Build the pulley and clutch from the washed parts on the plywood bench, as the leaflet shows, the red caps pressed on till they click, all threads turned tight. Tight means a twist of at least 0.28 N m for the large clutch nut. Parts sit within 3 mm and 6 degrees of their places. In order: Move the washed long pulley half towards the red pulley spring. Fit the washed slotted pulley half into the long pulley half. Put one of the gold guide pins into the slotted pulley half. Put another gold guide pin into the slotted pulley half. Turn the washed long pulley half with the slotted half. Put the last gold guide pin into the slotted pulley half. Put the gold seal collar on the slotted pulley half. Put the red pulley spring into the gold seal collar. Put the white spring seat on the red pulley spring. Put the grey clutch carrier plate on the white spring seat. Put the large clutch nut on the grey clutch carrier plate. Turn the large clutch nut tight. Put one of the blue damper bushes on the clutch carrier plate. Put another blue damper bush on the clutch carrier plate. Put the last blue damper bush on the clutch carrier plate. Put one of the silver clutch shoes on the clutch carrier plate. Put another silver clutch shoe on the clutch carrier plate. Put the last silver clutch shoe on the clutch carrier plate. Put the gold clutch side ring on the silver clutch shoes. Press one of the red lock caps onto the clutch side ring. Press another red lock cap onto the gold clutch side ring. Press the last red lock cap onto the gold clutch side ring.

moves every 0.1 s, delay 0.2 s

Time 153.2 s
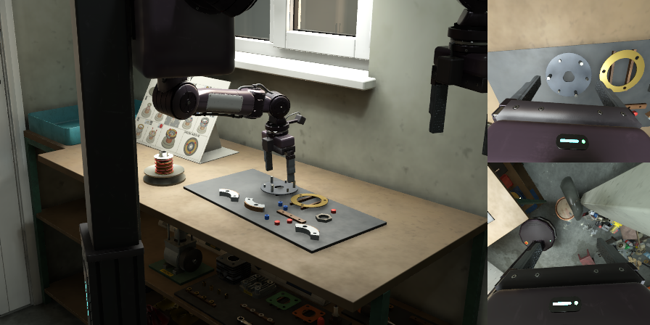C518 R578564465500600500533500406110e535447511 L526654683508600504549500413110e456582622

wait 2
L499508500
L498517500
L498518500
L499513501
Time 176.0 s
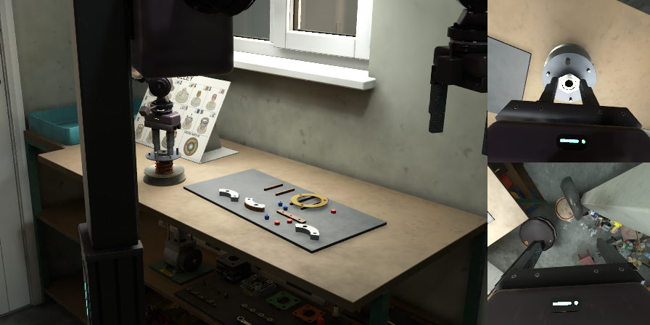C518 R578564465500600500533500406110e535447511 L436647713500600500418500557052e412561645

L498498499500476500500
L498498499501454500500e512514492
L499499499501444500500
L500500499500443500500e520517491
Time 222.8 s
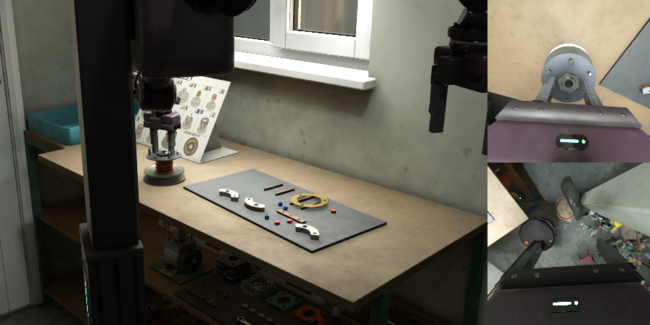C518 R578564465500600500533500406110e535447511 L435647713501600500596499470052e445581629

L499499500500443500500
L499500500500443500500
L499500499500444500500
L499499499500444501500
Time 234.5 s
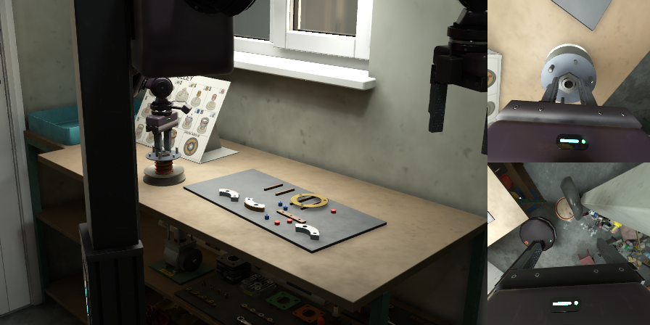C518 R578564465500600500533500406110e535447511 L435647713500600500438500422038e419568640

L500500499501550500500
L499501500501543500500
L499502499500533501500e494491507
L500502500500524500500
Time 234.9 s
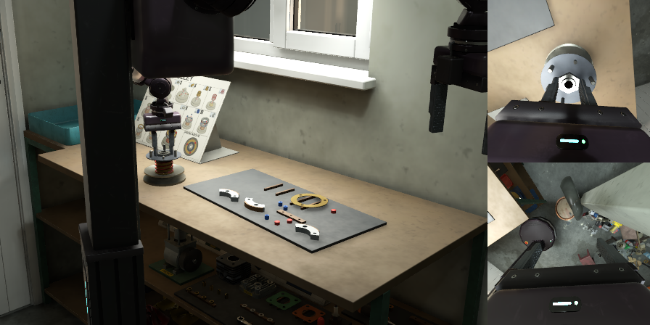C518 R578564465500600500533500406110e535447511 L435647713500600501401501489038e413562644

L499501500500517500500
L499501500500512500500
L499501500500508500500
hold
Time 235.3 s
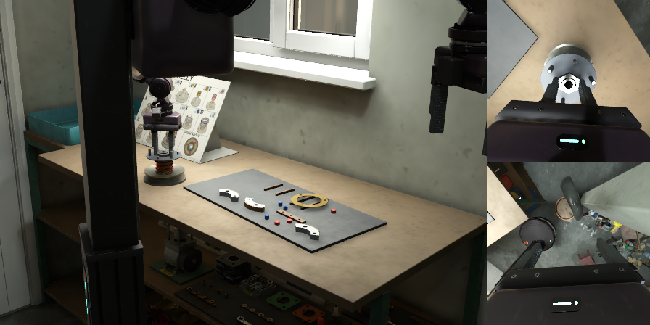C518 R578564465500600500533500406110e535447511 L436648713500600500402500520038e411560645

hold
hold
L499500499
L499499499500501500510
L499499499500501500508
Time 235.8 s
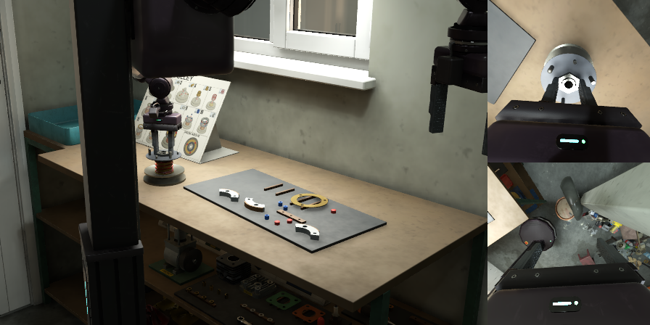C518 R578564465500600500533500406110e535447511 L435648714500600500403500524038e411559646

hold
hold
hold
hold
hold
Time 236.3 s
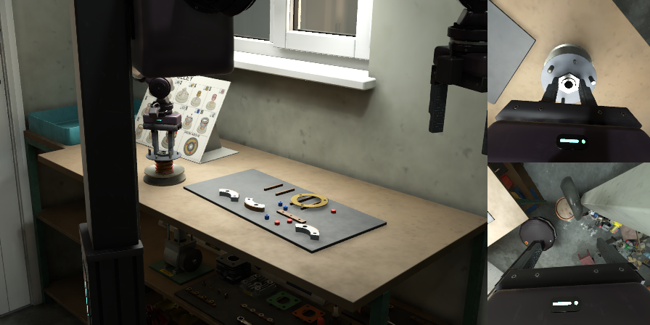C518 R578564465500600500533500406110e535447511 L435648713500600500403500525044e411559646

hold
hold
L500497500
L500496500501500500460
L500497500501500500460
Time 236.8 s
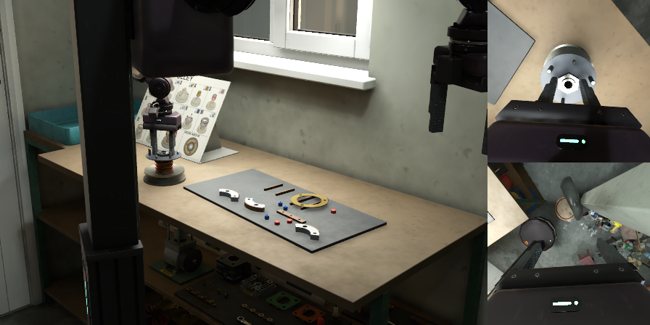C518 R578564465500600500533500406110e535447511 L435647714500600500403500525046e411559646

L500499499500500500460
hold
L499499499500500500460
L499499499500500499490
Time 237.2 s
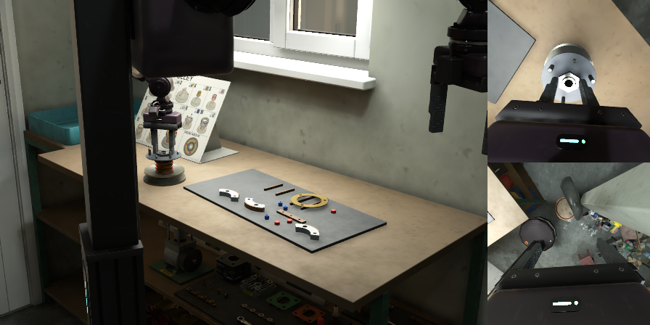C518 R578564465500600500533500406110e535447511 L435647714500600500403500525039e411559646

L499499499500500499490
L499500499500501500490
L499501499
L499502499
L499503499
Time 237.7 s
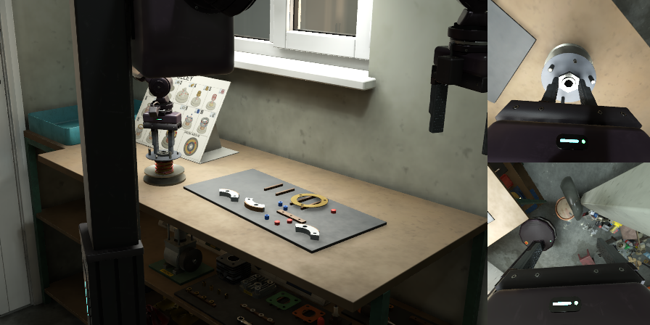C518 R578564465500600500533500406110e535447511 L435647714500600500403500524038e411559646

L499504499
L499505499
hold
hold
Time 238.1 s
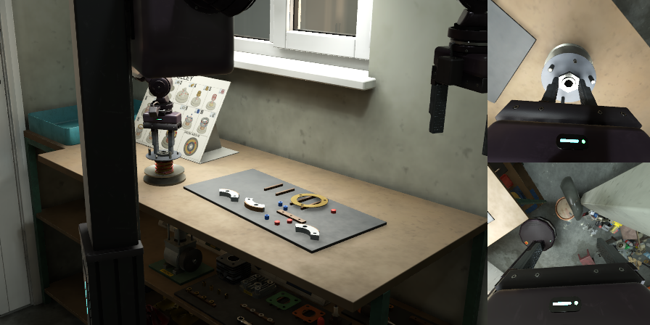C518 R578564464500600500533500406110e535447511 L435647714500600500403500524038e411559646

L499506499
L499507499500502500500
L499507499500504500500
L499508499500505500500
L499508499500507500500
L499508499500509500500
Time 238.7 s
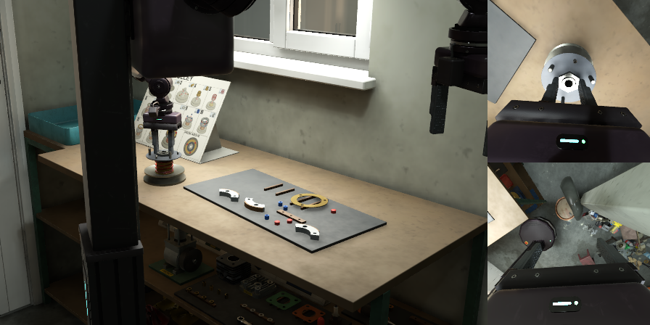C518 R578564464500600500533500406110e535447511 L436647714500600501403500526038e411559646

L499507498499509500500
L499507498499509500500e501501500
L498507498499510500500e501501500
L498506498499509500500
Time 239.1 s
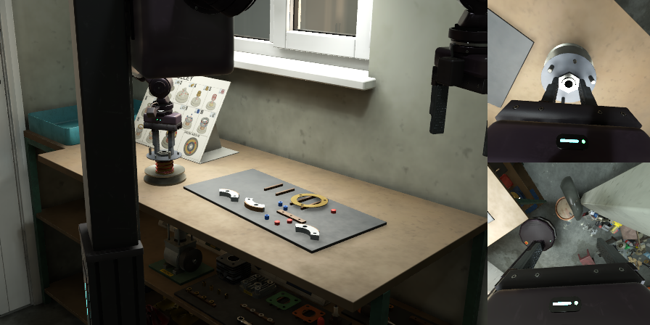C518 R578564464500600500533500406110e535447511 L436647714500600501406500535038e411558646

L498506498499508500500
L498506498500508500500
L498506498500508500500
L498506497499506500500
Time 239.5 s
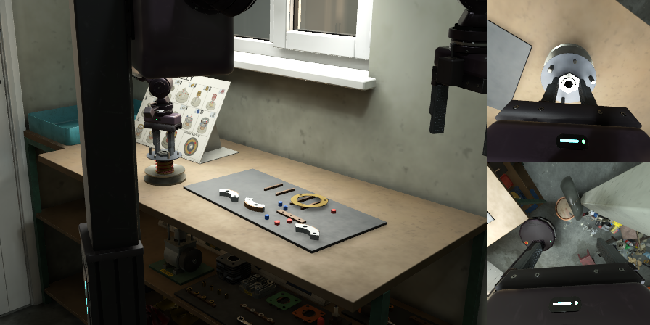C518 R578564464500600500533500406110e535447511 L436647714501600501410500544038e410558647

L498506497499504500500
hold
hold
L498503497
L498500497499503500514
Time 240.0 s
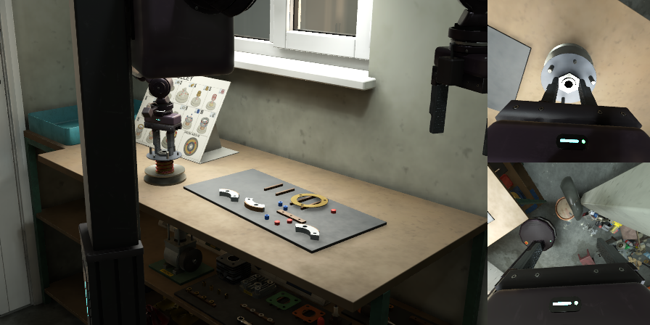C518 R578564464500600500533500406110e535447511 L436647714501600501412500547038e410557647

L498499498
hold
L499499498
L500499498500501500500
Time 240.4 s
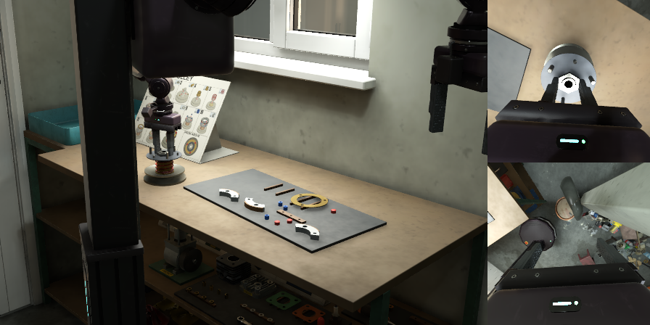C518 R578564465500600500533500406110e535447511 L435647714500600500413500549052e409557647

hold
hold
hold
L499486499
L499473499e489486505
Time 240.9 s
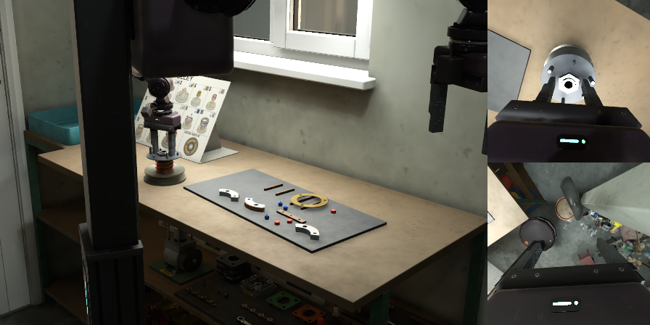C518 R578564465500600500533500406110e535447511 L435647714500600500413500549052e409557647

L499468499e484477509
L499470498e485476509
L500481498e492484506
hold
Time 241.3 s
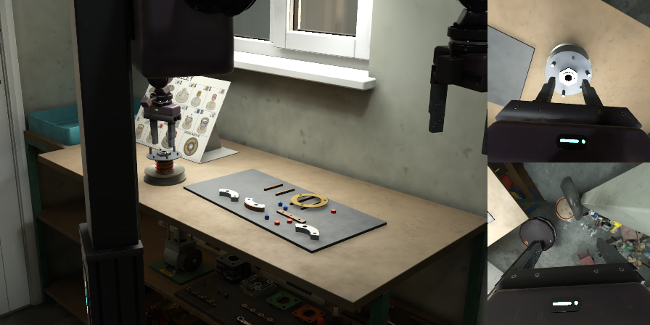C518 R578564465500600500533500406110e535447511 L435636714500600501413500549052e403549649

hold
hold
hold
L503502494
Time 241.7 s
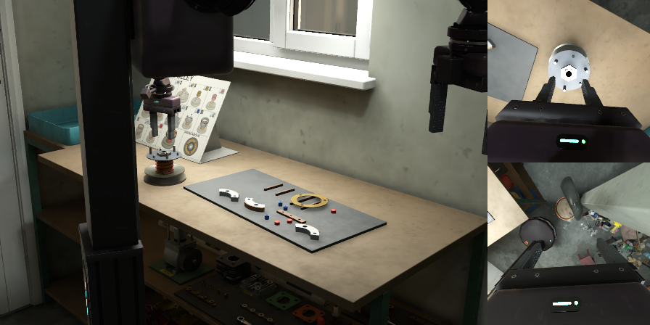C518 R578564465500600500533500406110e535447511 L436634714500600500413500549052e403547650

L513509483499498500500
L528518467497497499500
L544524451496496498500e504516488
L559525435495495496500e505518484
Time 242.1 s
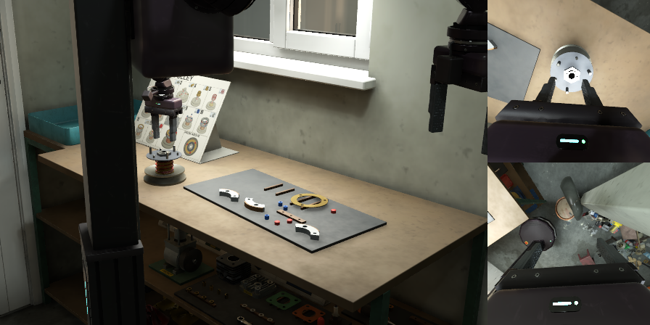C518 R578564465500600500533500406110e535447511 L440637709500600499412501548052e404551647

L570521422494495494500e507521480
L575513414494494492500e510522478
L573503413493494491500e511521479
L564494421492495491500e511518482
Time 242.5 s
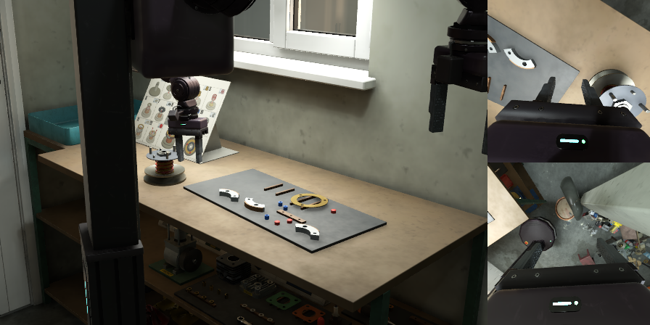C518 R578564465500600500533500406110e535447511 L467647679507599491409510541052e406559639

L550489437493496492500e509514486
L532490458495497494500e506508490
L514495480e503504495
Le501502499
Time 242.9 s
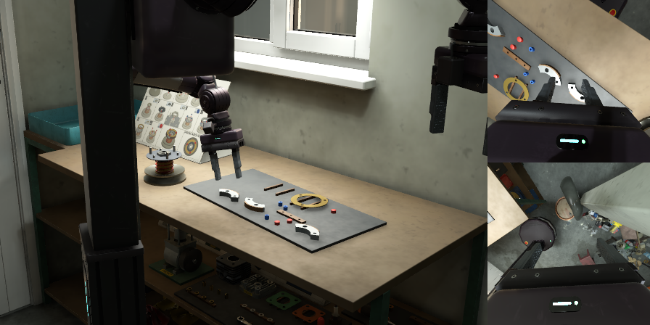C518 R578564464500600500533500406110e535447511 L492644648520596482409524532052e410565633

hold
hold
hold
hold
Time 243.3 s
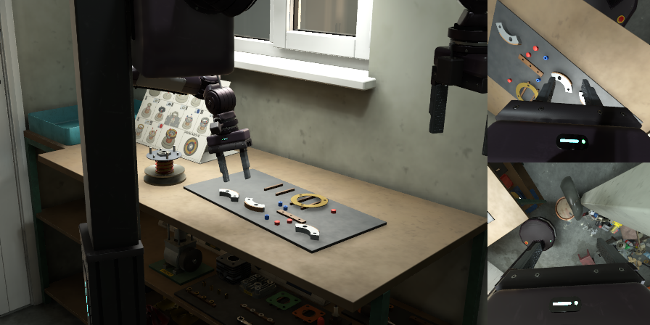C518 R578564465500600500533500406110e535447511 L494644645521596481409526531052e410566632

hold
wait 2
L499500500500499500500
L500500499499497500500
L503501497498491500500e500501497
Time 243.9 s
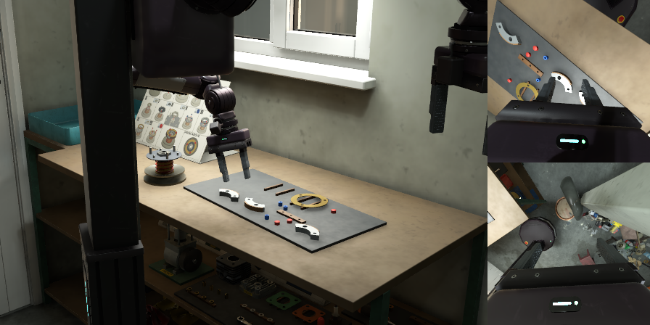C518 R578564465500600500533500406110e535447511 L494644645521596481409526531052e410566632

L508502494497484500500
L512503490496476500500e502505490
L516503488494469501500e502505488
L518503486492464501500e503506485
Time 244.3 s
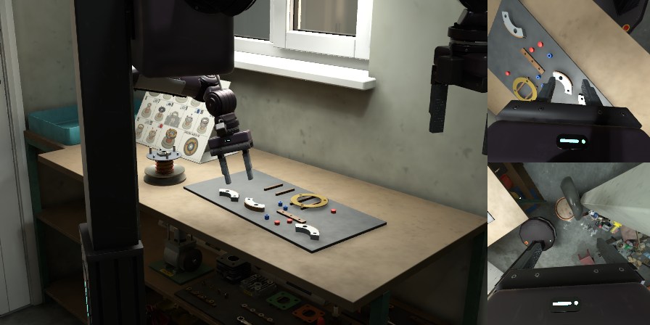C518 R578564465500600500533500406110e535447511 L498645643525595482404527507052e410567629

L519503486490460501500e504506483
L519502485489459501500e504506482
L519501485488458501500e504506481
L518500486487459501500e504505481
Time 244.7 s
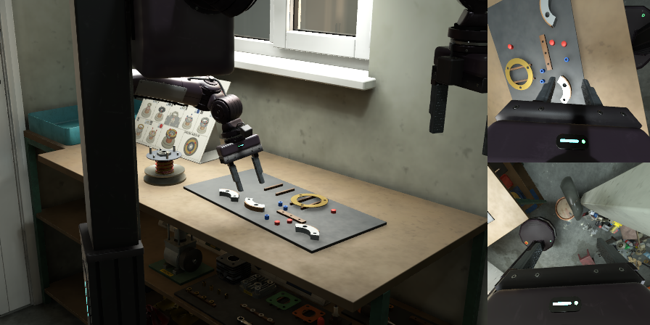C518 R578564465500600500533500406110e535447511 L506646636532594486417521449052e412569622

L515499487488463501500e505504483
L513499489489468501500e504503486
L509499491491475501500e503503489
L506499495494482501500e503502492
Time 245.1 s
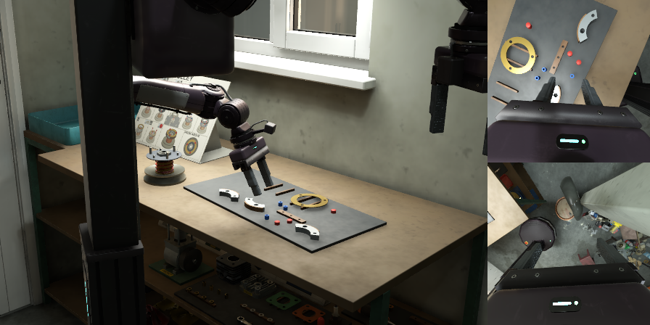C518 R578564464500600500533500406110e535447511 L514646630538592488458506410052e413571614

L503499497496490500500e502501495
hold
hold
L498503500500500500476
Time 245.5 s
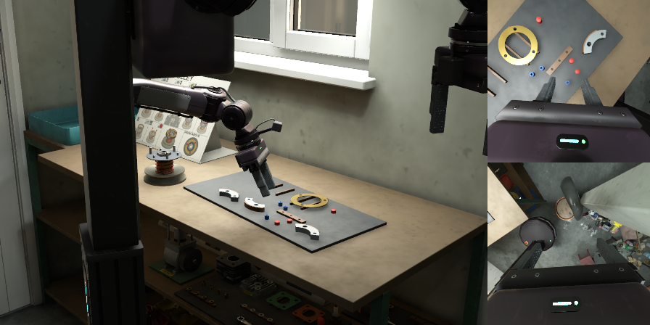C518 R578564464500600500533500406110e535447511 L516646629539591489475500403052e414571612

L498516501
L498527501
L498526501501501499500
L498519501
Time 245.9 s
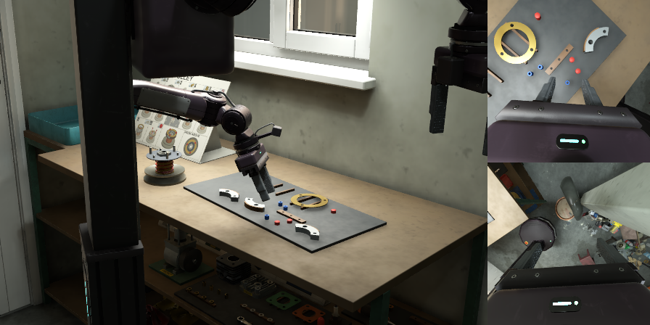C518 R578564464500600500533500406110e535447511 L515653629539591489475499403052e415572613

L499511501
L499505500
L499502500
hold
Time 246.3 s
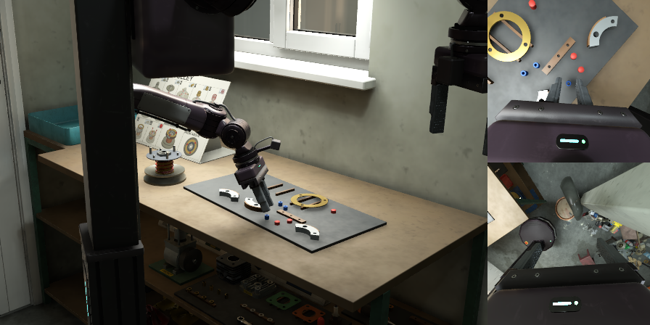C518 R578564464500600500533500406110e535447511 L515659629540591490474501403028e416572614

hold
hold
L498508500500499501500
L498516500
L499513500
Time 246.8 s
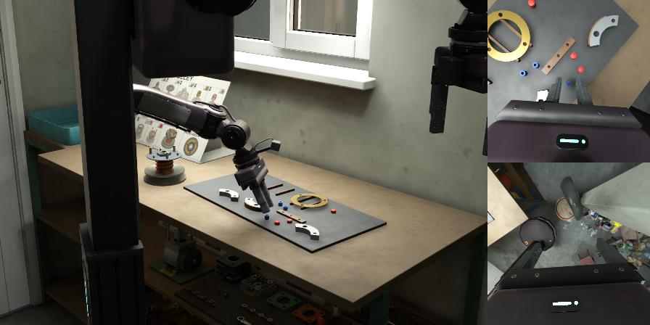C518 R578564464500600500533500406110e535447511 L515659629540591490474501403028e416573614

L499506500
hold
hold
L499499500499500500472
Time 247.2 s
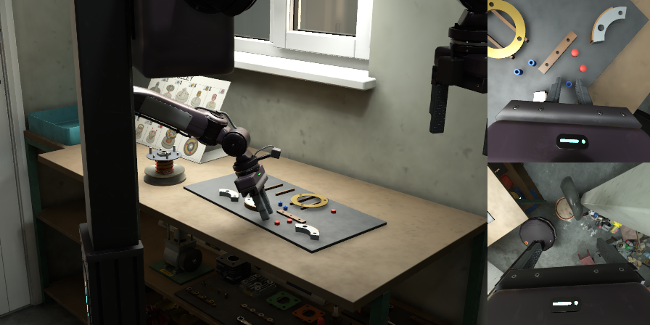C518 R578564464500600500533500406110e535447511 L515664629539592490475500403028e417573614

hold
hold
hold
hold
